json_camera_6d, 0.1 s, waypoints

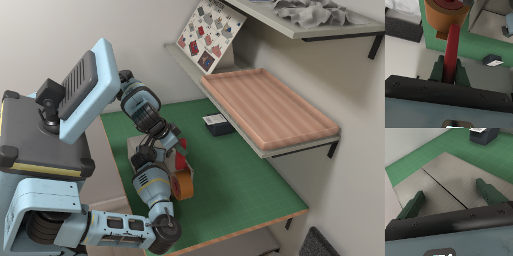R -156 92 1414, 14 -12 98, 98 16 -12, 110. L -37 76 1133, 51 53 68, -41 -54 73, 22. Base. Camera 1861, 7 -81 -58
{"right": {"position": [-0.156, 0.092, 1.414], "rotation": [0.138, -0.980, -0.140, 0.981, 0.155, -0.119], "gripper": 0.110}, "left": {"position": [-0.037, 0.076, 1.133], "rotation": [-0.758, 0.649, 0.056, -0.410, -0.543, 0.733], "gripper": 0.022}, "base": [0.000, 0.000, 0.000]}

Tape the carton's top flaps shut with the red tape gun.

{"right": {"position": [-0.156, 0.098, 1.419], "rotation": [0.140, -0.982, -0.126, 0.982, 0.154, -0.111], "gripper": 0.110}, "left": {"position": [-0.040, 0.071, 1.140], "rotation": [-0.755, 0.654, 0.048, -0.413, -0.531, 0.740], "gripper": 0.000}, "base": [0.000, 0.000, 0.000]}
